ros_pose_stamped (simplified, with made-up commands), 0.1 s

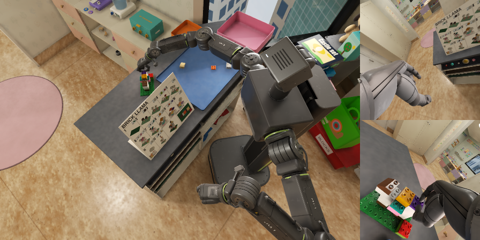R 613 -528 109, 3 -1 -100, 100 -6 3, 3, tips 14 28 89, 15 51 90, 5 37 59, -8 34 53, -17 33 48. L 382 299 360, 0 0 -100, -97 26 0, 30, tips 13 -10 104, 12 -69 105, 5 -37 63, -8 -34 55, -17 -32 50. Base. Camera 454 389 1157, -2 -45 -89, -99 15 -6
right_pose: {position: {x: 0.6131, y: -0.5281, z: 0.1091}, orientation: {x: 0.727, y: 0.687, z: 0.009, w: 0.013}}
right_gripper: {position: 0.0028}
right_thumb: {thumb_x: 0.0145, thumb_y: 0.0285, thumb_z: 0.0895}
right_index: {index_x: 0.0152, index_y: 0.0510, index_z: 0.0899}
right_middle: {middle_x: 0.0055, middle_y: 0.0366, middle_z: 0.0589}
right_ring: {ring_x: -0.0081, ring_y: 0.0337, ring_z: 0.0529}
right_little: {little_x: -0.0174, little_y: 0.0329, little_z: 0.0479}
left_pose: {position: {x: 0.3822, y: 0.2989, z: 0.3604}, orientation: {x: 0.610, y: -0.793, z: 0.000, w: 0.003}}
left_gripper: {position: 0.0301}
left_thumb: {thumb_x: 0.0127, thumb_y: -0.0099, thumb_z: 0.1042}
left_index: {index_x: 0.0124, index_y: -0.0686, index_z: 0.1055}
left_middle: {middle_x: 0.0054, middle_y: -0.0366, middle_z: 0.0627}
left_ring: {ring_x: -0.0082, ring_y: -0.0336, ring_z: 0.0551}
left_little: {little_x: -0.0175, little_y: -0.0324, little_z: 0.0501}
base: {forward: 0.0000, left: 0.0000, turn_left: 0.000}

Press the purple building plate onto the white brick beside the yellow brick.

right_pose: {position: {x: 0.6132, y: -0.5285, z: 0.1195}, orientation: {x: 0.727, y: 0.687, z: 0.009, w: 0.013}}
right_gripper: {position: 0.0001}
right_thumb: {thumb_x: 0.0145, thumb_y: 0.0312, thumb_z: 0.0882}
right_index: {index_x: 0.0151, index_y: 0.0494, index_z: 0.0895}
right_middle: {middle_x: 0.0055, middle_y: 0.0367, middle_z: 0.0566}
right_ring: {ring_x: -0.0081, ring_y: 0.0338, ring_z: 0.0509}
right_little: {little_x: -0.0167, little_y: 0.0329, little_z: 0.0467}
left_pose: {position: {x: 0.3814, y: 0.2989, z: 0.3608}, orientation: {x: 0.610, y: -0.793, z: 0.001, w: 0.003}}
left_gripper: {position: 0.0302}
left_thumb: {thumb_x: 0.0121, thumb_y: -0.0099, thumb_z: 0.1049}
left_index: {index_x: 0.0124, index_y: -0.0687, index_z: 0.1055}
left_middle: {middle_x: 0.0054, middle_y: -0.0366, middle_z: 0.0628}
left_ring: {ring_x: -0.0082, ring_y: -0.0337, ring_z: 0.0545}
left_little: {little_x: -0.0172, little_y: -0.0325, little_z: 0.0502}
